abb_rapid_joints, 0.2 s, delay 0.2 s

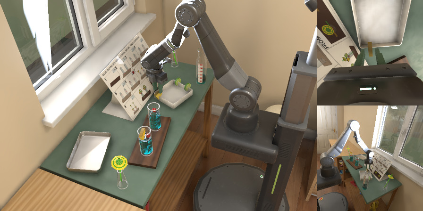R joints 2 43 93 0 44 -71, 529 -80 80, 0 0 -100, -94 34 0, 31. Torso joints 469. Base. Camera -104 1158 1220, 34 -66 -67, -91 -41 -6
MoveAbsJ [1.7,43.1,93.1,-0.2,43.9,-71.5], vmax, fine, tool0;
g_MoveTo 30.7;
Set_torso [469.4];
Set_base [0.0,0.0,0.0];

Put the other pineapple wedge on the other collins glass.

MoveAbsJ [1.8,46.0,93.6,-0.2,40.6,-71.0], vmax, fine, tool0;
g_MoveTo 26.4;
Set_base [0.0,0.1,0.0];
